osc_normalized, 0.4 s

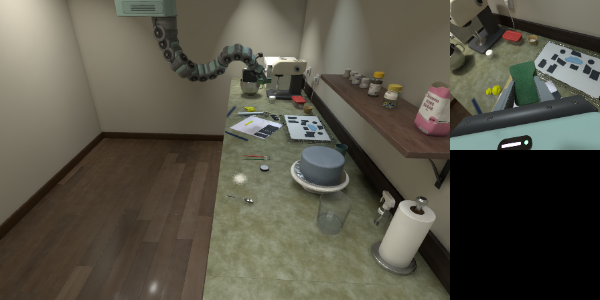R 757 99 1254, 51 45 -73, 67 -75 0, 43. Base. Camera 565 -1739 1727, -4 86 -50, 100 5 0

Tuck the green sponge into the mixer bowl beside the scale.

[0.000, 0.000, 0.000, 0.000, 0.000, 0.000, 0.24, -0.052, 0.595, -0.003]
